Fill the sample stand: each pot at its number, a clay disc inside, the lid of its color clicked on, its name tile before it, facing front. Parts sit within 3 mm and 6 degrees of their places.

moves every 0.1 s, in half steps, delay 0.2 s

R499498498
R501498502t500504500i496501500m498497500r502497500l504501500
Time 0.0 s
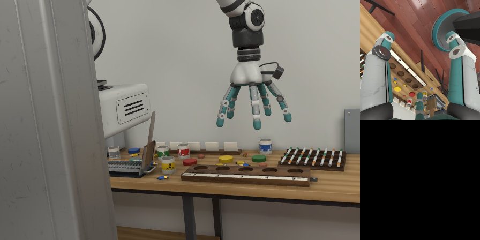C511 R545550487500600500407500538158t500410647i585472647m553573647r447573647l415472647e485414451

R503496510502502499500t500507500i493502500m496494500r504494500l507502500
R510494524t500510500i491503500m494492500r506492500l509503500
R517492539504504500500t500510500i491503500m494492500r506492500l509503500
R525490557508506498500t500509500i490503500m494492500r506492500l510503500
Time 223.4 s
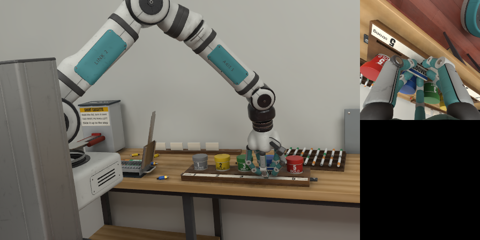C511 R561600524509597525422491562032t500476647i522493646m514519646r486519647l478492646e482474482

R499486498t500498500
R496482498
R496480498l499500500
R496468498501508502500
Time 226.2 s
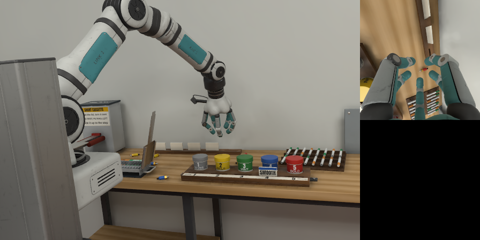C511 R533580595509593535600490501044t500470647i528491646m518524647r482524647l472491647e466474507

R476524568508556516500
R482528555506546513500
R492528540505534511500
R497522523504524507500
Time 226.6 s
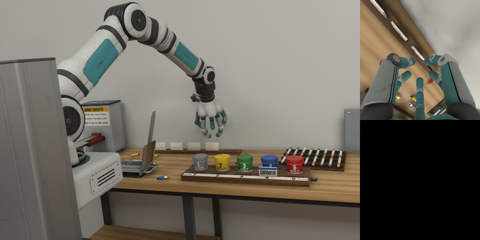C511 R527585611511593536591505458044t500470647i528491646m518524647r482524647l472491647e465481516

R502516511503514505500
R500508504501506502500
R500504500500504500500
hold
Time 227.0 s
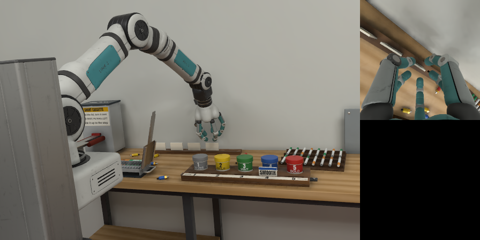C511 R526590617512593535580512441044t500470647i528491646m518524647r482524647l472491647e465487521

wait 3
R501498497
hold
R501498497
R501498497
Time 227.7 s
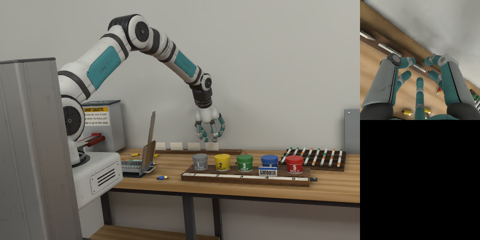C511 R526591618513593535579512440044t500470647i528491646m518524647r482524647l472491647e465487521

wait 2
R503506501t500503500i497501500m498498500r502498500l503501500
R504514502t500504498i496501498m497496498r503496498l505501498
R505528504t500501500i499500500m499499500r501499500l501500500
R505536504502498499500t500501500i499500500m499499500r501499500l501500500
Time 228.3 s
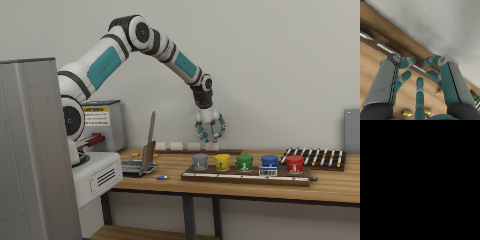C511 R527592618513593535579512440042t500471647i527491646m517523646r483523647l473491646e466488521

R503534501t500505499i493502498m496495498r504494498l507502498
R499522498t500500501i500500501m500500501r500500501l500500501
R499508498t500499501i501500501r499501501
hold
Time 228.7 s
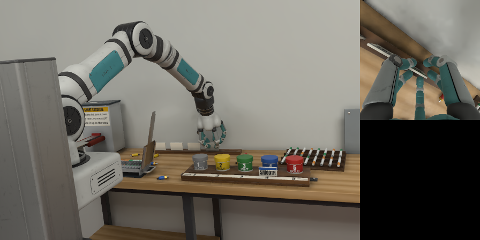C511 R528600619513593536580512441033t500475646i523492645m514520645r486519645l477493645e467492523

Rt500499500m501501500
Rt500504500i497501500m498497500r502497500l504501500
Rt500508500i494502500m495494500r505494500l507502500
Rt500510500i491503500m494492500r507491500l510503500
Rt500508500i489503500m493491500
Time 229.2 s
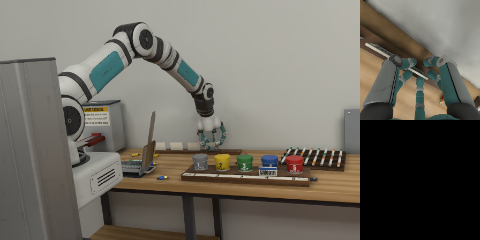C511 R528600619513592536580512441037t500474647i525492647m516521647r484521647l475492647e468493524

Rt500506500i495502500m496495500l506502500
Rt500505500i495502500m497496500r500500499l500500499
Rt500505498i495502497m496495496r505493496l508503496
Rt500508494i489504492m492490491r509487491l515505491
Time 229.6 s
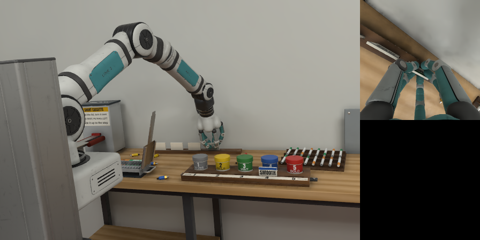C511 R527600619513593536580512441018t500484647i515495647m510513648r490514648l483494648e468493524

Rt500510492i486504490m490488489r511484489l518506489
R500498496t500509494m491489491r511486490l517504490
R499498494t500507496i492503495m492492494r509489492l514503492
R498498492t500505497i495503497m494494495r507492494l511502494
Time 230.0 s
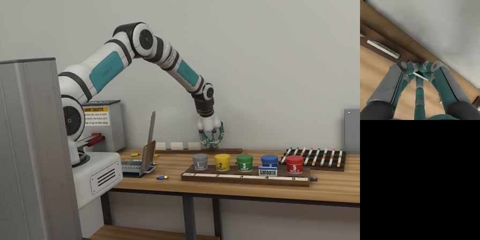C511 R528600619513593536580512441009t500487645i509496643m508508644r491511645l486497645e468493524

R497498490
R497496490
R498496492m494494496
R498496492
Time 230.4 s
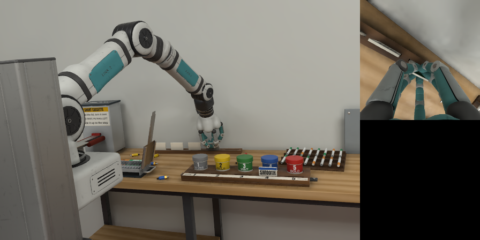C511 R527600618513592536580512441009t500487645i509496643m508508644r491510645l486497645e467492523

hold
R500496496
hold
hold
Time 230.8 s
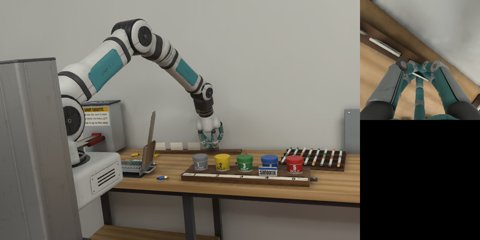C511 R527600617513592536580512441009t500487645i509496643m508508644r491510645l486497645e467490522

R499498498
R499494498
R498486497
R500474496
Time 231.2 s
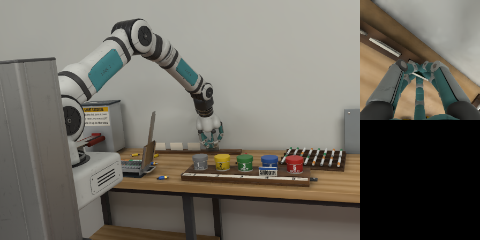C511 R527600616513592536580512441009t500487645i509496643m508508644r491510645l486497645e467490522

R500458493500496500500
R500448481498484497500
R503444466497468490500
R507448446496454486500
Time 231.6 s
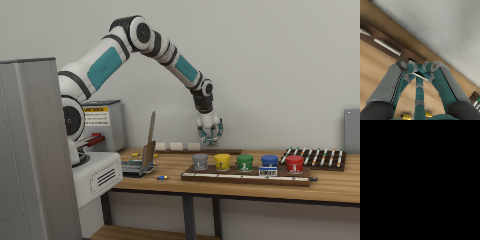C511 R527595616513592536580512442009t500487645i509496643m508508644r491510645l486497645e466487521

R510460431495444484500i494503496m493494494r508491493l512502493
R514472423494438483500t500507496i492504495m492492493r509489492l514503492
R514482423494436483500t500509495i491504494m491491492r510488491l515503491
R514488426496436482500i490505493m491490492r510487490l516504490
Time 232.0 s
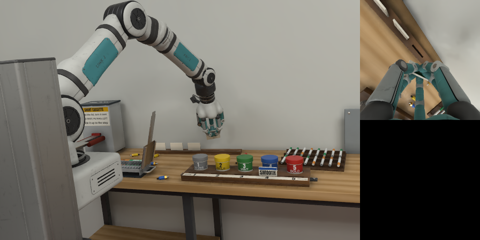C511 R528584605510592537595502469009t500487645i509496643m508508644r491510645l486497645e465478513

R515490428496436482500
R513490429493436481500
R511490430493436481500
R512490432495436480500
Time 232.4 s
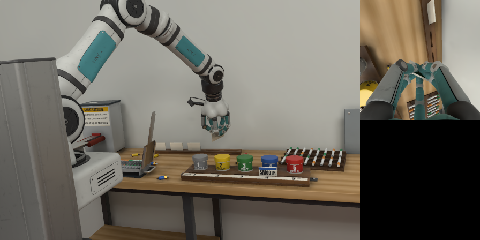C511 R531582590505593538598488517008t500488645i508496643m508507644r492510645l487497645e466472504

R513490433496438482500
R512490434494438483500
R512492434493436481500
R512492434495436480500
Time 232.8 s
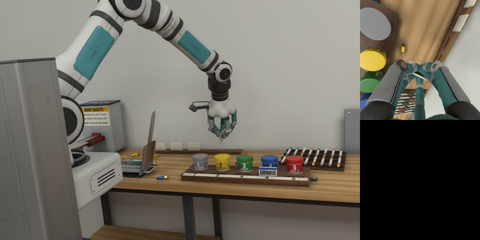C511 R534580575502593536577476559008t500488645i508496642m508507644r492510645l487497645e466468497

R512490434496438482500
R511490433494438483500
R512490432493436481500
R511492430495436480500
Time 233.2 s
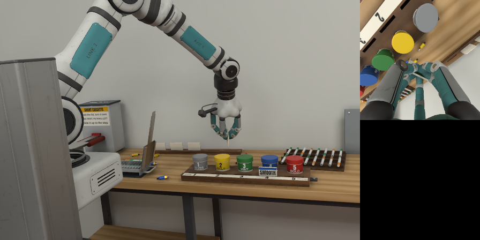C511 R536578561499595532537471588008t500488645i508496642m508507644r492510645l487497645e466465491

R511492430495438480500
R511500430493438481500
R512516432494438483500
R510534440494440483500
